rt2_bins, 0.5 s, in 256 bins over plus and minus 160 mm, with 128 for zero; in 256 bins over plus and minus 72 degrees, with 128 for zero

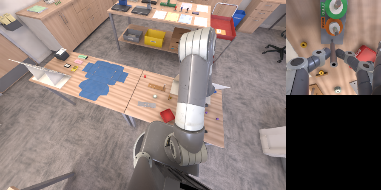R 433 -99 914, -4 1 -100, -94 35 4, 7, tips 0 -17 175, 30 107 171, 0 14 177, -30 95 176. Base. Camera 2 177 1722, 45 15 -88, 31 -95 0

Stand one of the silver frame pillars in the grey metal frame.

0 128 128 98 128 128 128 255 128 121 131 128 127 129 128 139 133 128 128 128 128 128 128
